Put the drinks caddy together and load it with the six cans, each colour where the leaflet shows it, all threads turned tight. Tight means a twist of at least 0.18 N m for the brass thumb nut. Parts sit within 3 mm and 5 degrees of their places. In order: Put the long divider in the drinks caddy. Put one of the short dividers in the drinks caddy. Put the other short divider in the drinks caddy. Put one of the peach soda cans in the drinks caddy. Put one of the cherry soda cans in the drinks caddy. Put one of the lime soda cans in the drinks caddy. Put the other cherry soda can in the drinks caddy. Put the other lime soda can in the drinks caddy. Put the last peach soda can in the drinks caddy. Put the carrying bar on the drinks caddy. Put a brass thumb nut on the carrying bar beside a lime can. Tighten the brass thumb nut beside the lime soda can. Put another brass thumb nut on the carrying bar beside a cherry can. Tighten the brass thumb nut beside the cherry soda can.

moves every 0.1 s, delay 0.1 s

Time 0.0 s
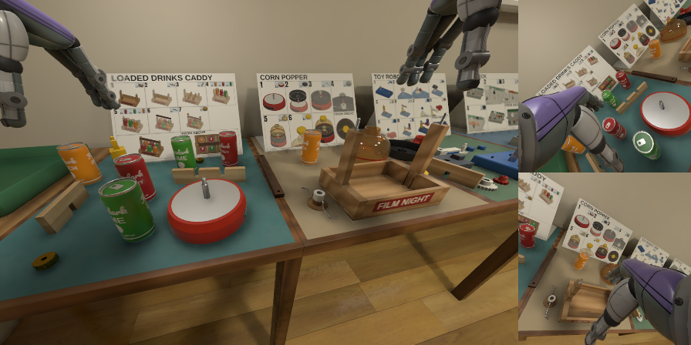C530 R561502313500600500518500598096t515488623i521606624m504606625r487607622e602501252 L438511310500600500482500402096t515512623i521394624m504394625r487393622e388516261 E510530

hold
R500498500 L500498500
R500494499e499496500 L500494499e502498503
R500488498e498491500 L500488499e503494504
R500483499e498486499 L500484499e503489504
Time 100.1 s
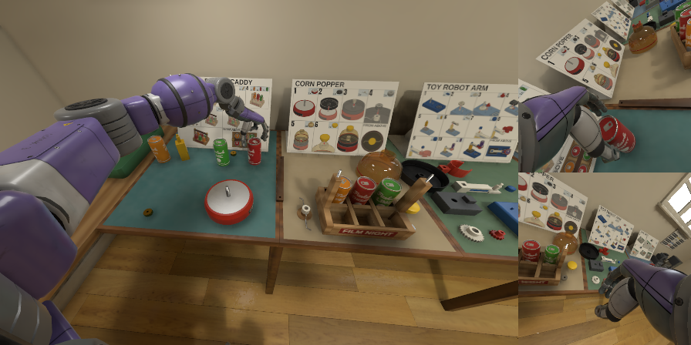C544 R615554263500600500563500578022t515528625i523565625m506565625r490540566e616524172 L499593386499600500416499446071t515496624i523410625m506410626r490460566e433540317 E529544

L500504500
hold
Lt500499500
Lt500495500i500505500m500505500
hold
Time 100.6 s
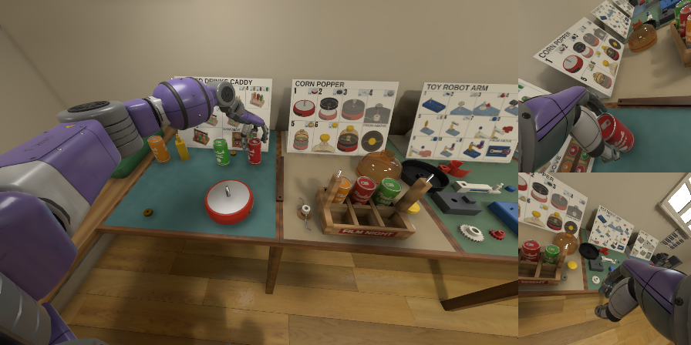C544 R615554263500600500563500578022t515528625i523565625m506565625r490540566e616524172 L499594387500600500416500446070t515496624i523411625m506410626r490460566e433541317 E529544

Lt500495500m500505500
Lt500496500i500505500m500505500
Lt500496500i500505500m500505500
Lt500496500i500505500m500505500
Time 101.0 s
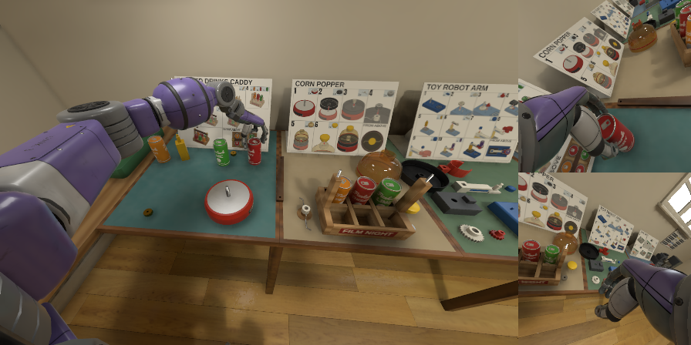C544 R615554263500600500563500578022t515528625i523565625m506565625r490540566e616524172 L499594387500600500416500446057t515490624i523417625m506417626r490460566e433541317 E529544

Lt500496500i500505500m500505500
Lt500496500i500505500m500506500
Lt500496500i500505500m500506500
Lt500497500i500501500m500502499
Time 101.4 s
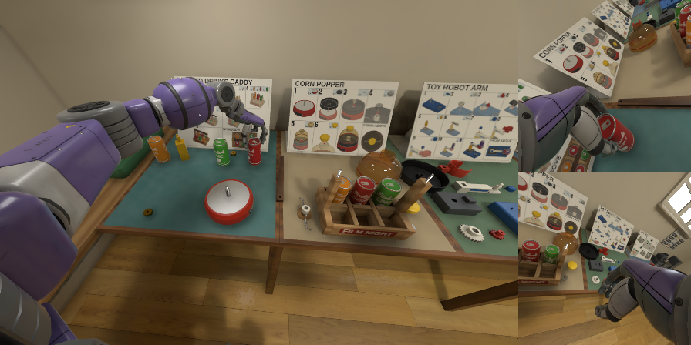C544 R615554263500600500563500578022t515528625i523565625m506565625r490540566e616524172 L499594387500600500416500446049t515486625i524423626m506423626r490460566e433541317 E529544

Lt500490499i500503500m500503499r500500498
Lt501483498i499506499m500506498r500500497
L500493500t501482497i499508499m500508498r500500497e499494500
L500483500t501482497i499511498m500511497r500500497e498490500
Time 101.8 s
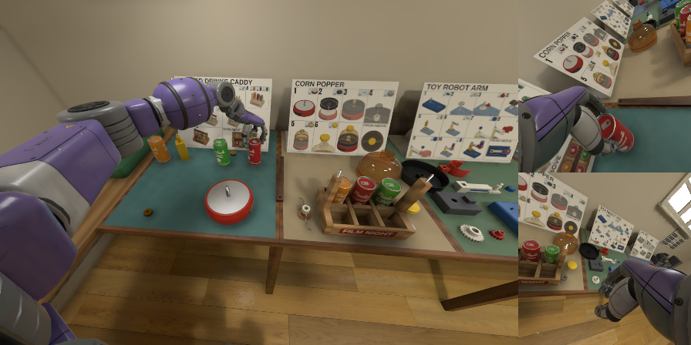C544 R615554263500600500563500578022t515528625i523565625m506565625r490540566e616524172 L499594386499600500416499446046t515484624i524423626m506423626r490460564e433541317 E529544

L500475500r500500497e498488501
L500476500r500500497
L500482500r500500497
hold
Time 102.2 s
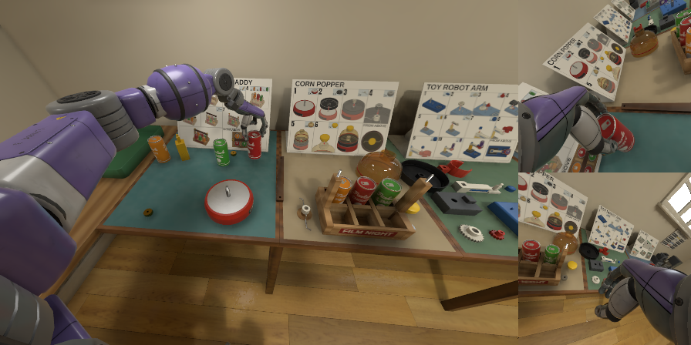C544 R615554263500600500563500578022t515528625i523565625m506565625r490540566e616524172 L499585387500600500416500446046t515484624i524424625m506424625r490460560e432537317 E529544

Lr500499497
hold
L500499500
L502491498500501500500r500499499
